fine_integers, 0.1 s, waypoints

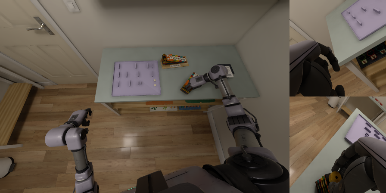R 426 -470 78, 0 -1 -100, 19 98 -1, 18, tips 14 30 124, 22 63 126, 5 64 125, -11 40 63, -27 38 57. L 410 299 147, 0 0 -100, -99 15 0, 15, tips 15 -25 109, 23 -67 109, 5 -43 74, -11 -40 66, -27 -38 59. Base. Head -17 69. Camera 214 -16 784, 35 -11 -93, -29 -96 0
42584,-47024,7816,-3053,-31225,96,1834,1410,2996,12404,2185,6281,12565,500,6378,12490,-1138,4027,6314,-2709,3760,5710,41014,29903,14678,20444,-23833,-19,1510,1515,-2522,10858,2275,-6730,10929,500,-4334,7395,-1131,-4007,6582,-2706,-3766,5919,0,0,0,-2988,12014

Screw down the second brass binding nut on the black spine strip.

42535,-47131,7843,-12674,-28754,140,304,1577,3897,12205,2182,5652,12371,500,5878,12390,-1138,4027,6014,-2709,3760,5510,41053,29826,14633,20407,-23854,-24,1520,1508,-2528,10865,2328,-6730,10927,500,-4335,7405,-1135,-4001,6556,-2727,-3740,5906,0,7,1,-2963,12008
